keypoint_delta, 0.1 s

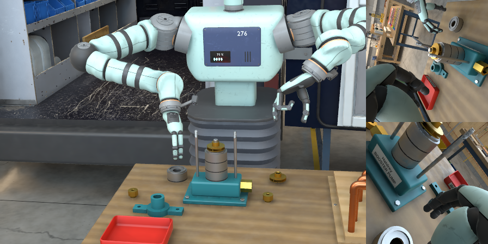R -41 585 1457, 0 100 0, 7 0 -100, 68, tips 12 -2 105, 18 79 106, 3 79 106. L 248 435 1276, -12 91 -40, 96 0 -28, 36, tips 12 -6 104, 13 -73 105, 5 -36 62. Base. Camera 673, -1 32 95, 100 4 0

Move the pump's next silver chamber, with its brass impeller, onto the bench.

R509451490499501506500501497t500500500i500501500m500502500 L500500500496500501505500499t500500500i500501500m500500500 B500500500
